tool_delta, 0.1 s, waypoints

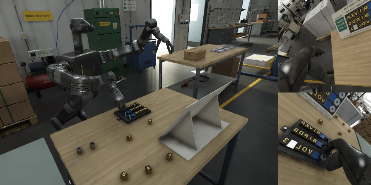R -147 570 973, 0 100 0, 55 0 -83, 16, tips 12 30 124, 25 61 125, 5 61 125, -10 43 56, -22 42 50. L 172 256 1259, 0 100 0, -88 0 48, 96, tips 15 12 123, 21 -106 124, 4 -106 125, -13 -107 122, -28 -104 102. Base. Camera 612, -2 42 91, 100 4 0

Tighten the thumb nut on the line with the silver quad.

R500501500500500507485t511528489i497489496m500487494r500500500l500500500 L500500500500500499500 B501500500
